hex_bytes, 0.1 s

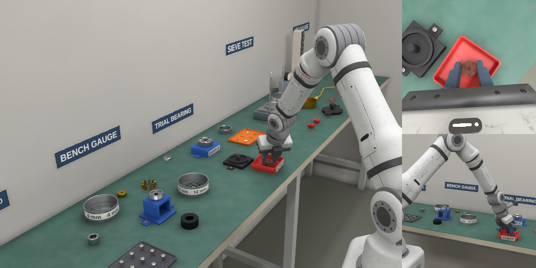R 224 650 1318, -8 88 47, 99 0 16, 29. Camera 675, -1 38 92, 100 3 0

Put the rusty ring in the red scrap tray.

800800800800800800A0C
